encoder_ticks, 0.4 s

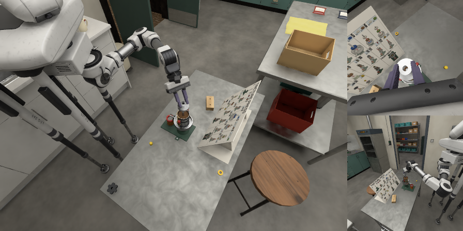R joints -59 91 73 127 82 65 -5, 672 -145 283, 27 -55 -79, -90 -44 0, 28. Torso joints 678. Base. Camera 646 -635 928, -3 54 -84, 100 -2 -5
1373,3082,2884,3491,2986,2784,1987,28,678,0,0,2048

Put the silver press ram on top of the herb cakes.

1366,3055,2937,3505,3037,2757,1989,20,678,0,0,2048
